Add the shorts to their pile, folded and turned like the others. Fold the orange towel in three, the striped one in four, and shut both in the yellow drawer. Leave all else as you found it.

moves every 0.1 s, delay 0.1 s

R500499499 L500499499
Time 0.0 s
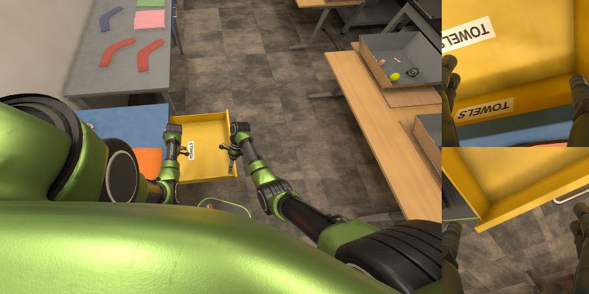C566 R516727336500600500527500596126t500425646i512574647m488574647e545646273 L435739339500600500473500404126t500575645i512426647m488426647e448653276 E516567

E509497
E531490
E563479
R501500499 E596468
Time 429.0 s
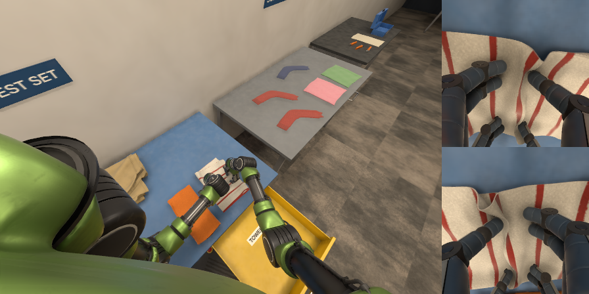C555 R516726355492599494564500423029t500475645i512519645m488524647e551651263 L494726337508599507437500577029t500525645i512481645m488476647e447658253 E520555

Rt500503499i500502501m500497499 Lt500497499i500497501m500503499
Rt500513496i500493499m500489497 L500502498t500486496i500506499m500510497
R501503497t500523491i500485496m500481494 Lt500476491i500515496m500518494
Rt500528487i500479493m500478492 Lt500472487i500520493m500522492
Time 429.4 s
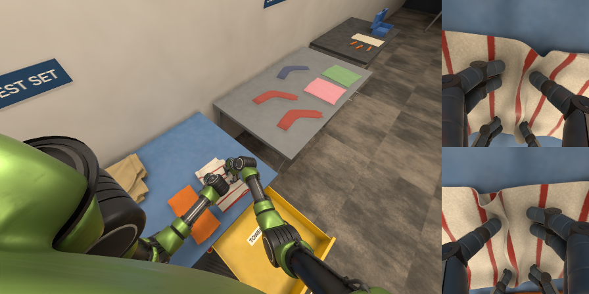C555 R516726355492599493564500423021t500481644i512518644m488519645e551651263 L494726337508599507437500577020t500519643i512482644m488481645e447658253 E520555

R500502498t500521490i500482494m500482493 L499502499t500480490i500517494m500517494
Rt500510497i500490498m500491498 Lt500491497i500510498m500509498
R500502498t500504500i500495500m500495500 L500501499t500496500i500505500m500505500
Rt500500502i500498501m500499501 L500502499t500500502i500501501m500501501
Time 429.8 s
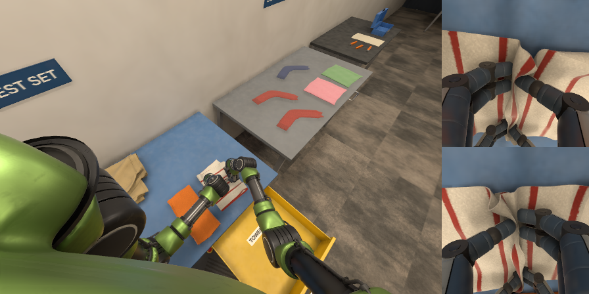C555 R516726354492599493564500423001t500492640i512509643m488510643e551651262 L493726337508599507437500577000t500508640i512491643m488490643e447658252 E520555

Rt500499502i500500502m500500501 Lt500502502i500500501m500500501
Rt500497502i500501502m500501501 Lt500503503i500498502m500499501
R500504499t500497502i500502502m500502501 Lt500504502i500497502m500498501
Rt500497502i500503502m500502501 Lt500504502i500496503m500497501
R500503498t500497501m500502501
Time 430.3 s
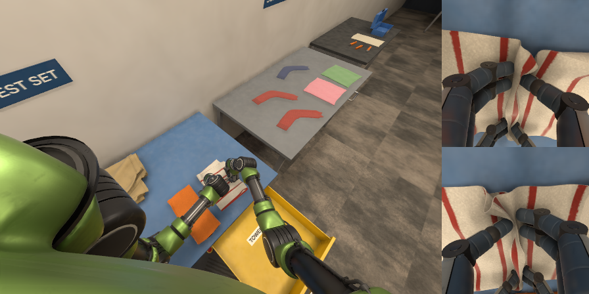C555 R516726355492599494564500423006t500488644i512509643m488512645e551651263 L494726337508599507437500577006t500512643i512491643m488488645e447658253 E520555

Rt500496501i500505503m500503501 Lt500505502i500494503m500496501
Rt500494502i500508503m500505501 Lt500506502i500492503m500495501
Rt500494502i500509503m500505501 Lt500507502i500491503m500495501
Rt500497502i500508503m500503501 L500502499t500504502i500493503m500498501
Rt500497502i500508504 Lm500499501
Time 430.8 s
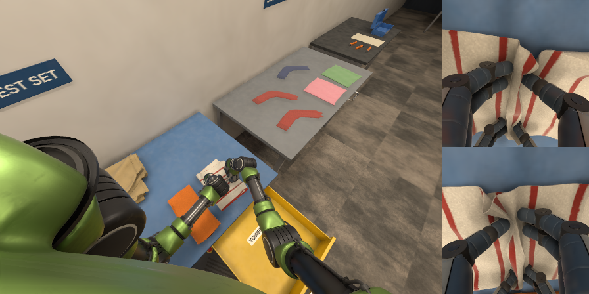C555 R516726355492599494564501423012t500485645i512512644m488516646e551651263 L494726337508599507437500577012t500515644i512488644m488484646e447658253 E520555

R501503498t500498501i500506503 Lt500496499i500500501m500504499
Rt500503499i500501501m500497499 Lt500490496i500505499m500509497
Rt500510496i500495499m500491497 Lt500482491i500512496m500515494
Rt500518492i500489497m500485495 Lt500480489i500515494m500517493
Rt500524487i500483493m500481492 Lt500480489i500516494m500517493
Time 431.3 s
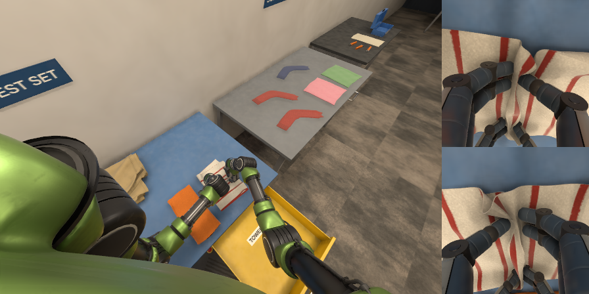C555 R516726355492599494564500423004t500490643i512510644m488512645e551651263 L494726337508599507437500577000t500509642i512492643m488490644e447658253 E520555

Rt500523487i500483493m500482492 L499502499t500479488i500516493m500517492
Rt500523486i500482492m500482491
R500503498 Li500517493m500517492
Rt500523486
L500503499
hold
hold
L499502499
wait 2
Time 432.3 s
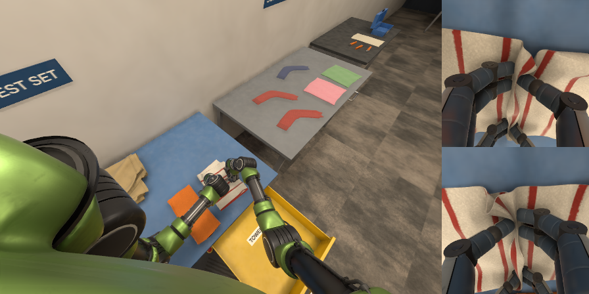C555 R516726355492599494564500423001t500491643i512509643m488509644e551651263 L494726337508599507437500577000t500509642i512492643m488491644e447658253 E520555

L500503499
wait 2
R500501498 L499501499
R500499498 L499498499
R500496498 L499496499
R500493499 L500493499
R500491499t500521488i500484494m500484493 L500490499t500478487
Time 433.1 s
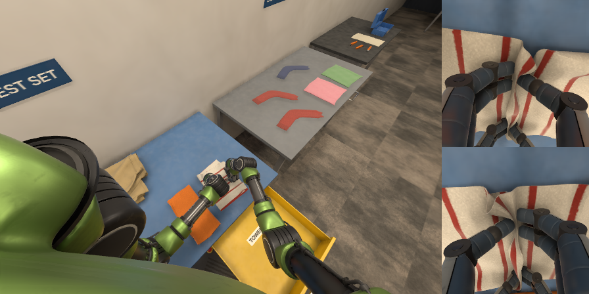C555 R516725354492599493564500423001t500491643i512509644m488509644e551651262 L493725337508599507437500577000t500509642i512492644m488491644e446658252 E520555

R500489499t500516492i500488496m500488496 L501489499i500517492m500517492
R501488499t500510496i500493498m500493498 L500488499
R501488499t500509496i500494498m500494498 L500489499
R501489499 L500489499
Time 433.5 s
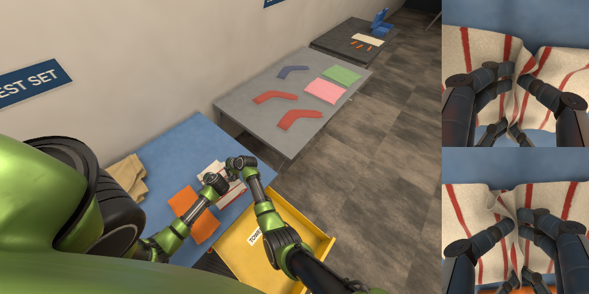C555 R516722354492599493564500423002t500490643i512509645m488509645e551652261 L494722337508599507437500577000t500509642i512492644m488491644e446658252 E520555

R500490499i500493498 L500490499
R500491499 L500491499
R500492499 L501492499
hold
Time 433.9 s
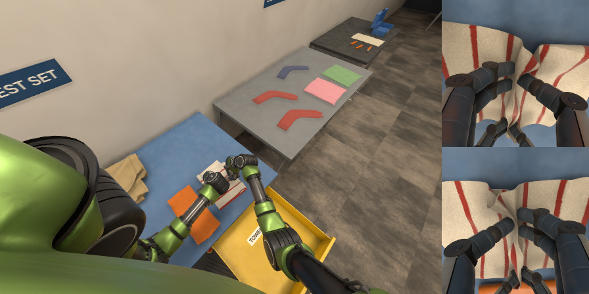C555 R516719354492599493564500423002t500490643i512509645m488509645e551652261 L493719336508599507437500577000t500509642i512492644m488491644e446658251 E520555

L500497499
Rt500510496
hold
hold
R500501499 L500501499
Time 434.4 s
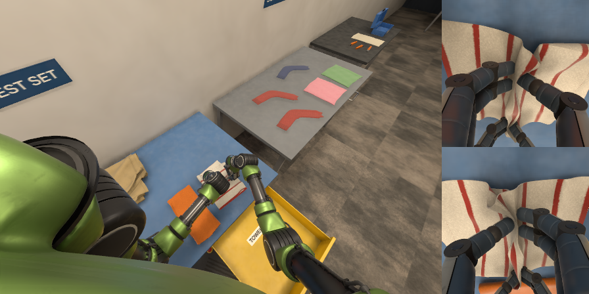C555 R516719354492599493564500423002t500490643i512509645m488510645e551652261 L493718337508599507437500577000t500509642i512492644m488491644e446658251 E520555

R500503499m500493498 L501504499
R500505499 L501506499
R500507500i500492497 L501508499
R500508499 L500508499
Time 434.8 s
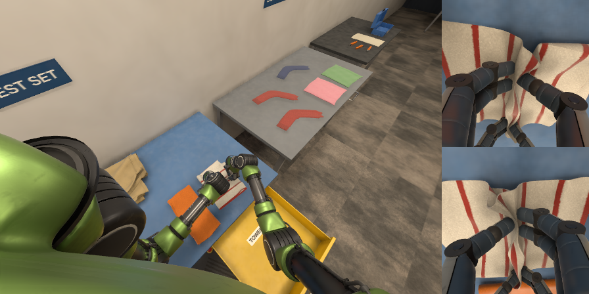C555 R516720354492599493564500423002t500491643i512509645m488510645e551652261 L494720337508599507437500577000t500509642i512492644m488491644e446658252 E520555

R501509499 L500509499
R501509499m500492497 L500509499
R501508499 L500509499
R500507499 L500508499
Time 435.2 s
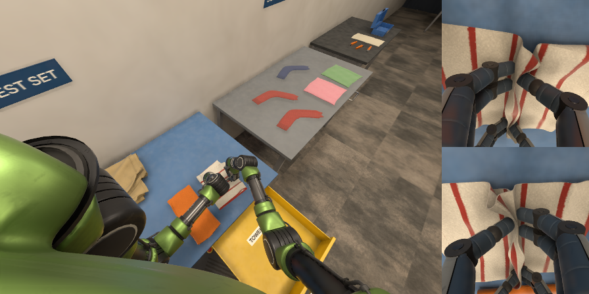C555 R516723354492599493564500423002t500490643i512509645m488509645e551652262 L494723337508599507437500577000t500509642i512492644m488491644e446658252 E520555

R500506499 L500507499
hold
R500502499
hold
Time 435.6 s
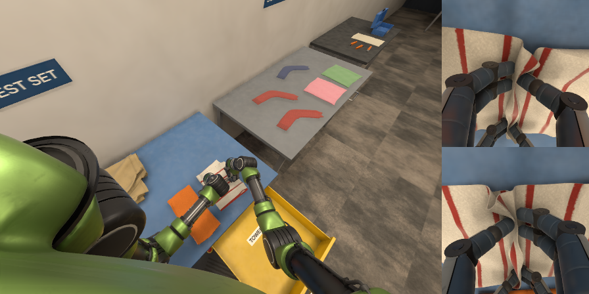C555 R516725354492599493564500423002t500490643i512509645m488509645e551651262 L493725337508599507437500577000t500509642i512492644m488491644e446658252 E520555

hold
R500500499 L500500499
R500501499 L500501499
R500502499
R500503499 L501501499
R500504499 L501501499
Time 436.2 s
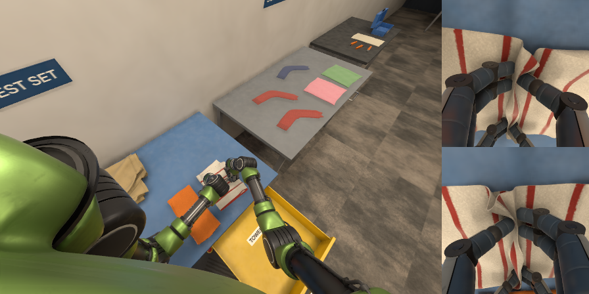C555 R516725354492599493564500423002t500490643i512509645m488509645e551651262 L493726337508599507437500577000t500509642i512492644m488491644e447658252 E520555

R500504498 L501502499
Rt500513494i500490496m500490496 L500503500
R500503498t500516492i500488495m500488494 L500503500
Rt500519490i500486494m500485493 L500503500
